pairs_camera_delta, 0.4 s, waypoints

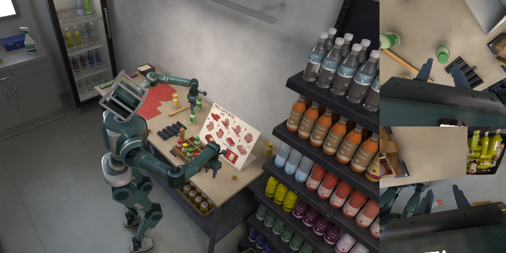R 122 275 1693, -3 76 65, 70 48 -53, 48. L 26 -148 2208, -3 76 64, -31 60 -73, 48. Base. Camera 2331, 3 -76 -65

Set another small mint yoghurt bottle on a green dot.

R: position x=+0 y=+0 z=+0 | L: position x=+0 y=+35 z=+29 rotation rx=+0.6 ry=+0.0 rz=-0.1
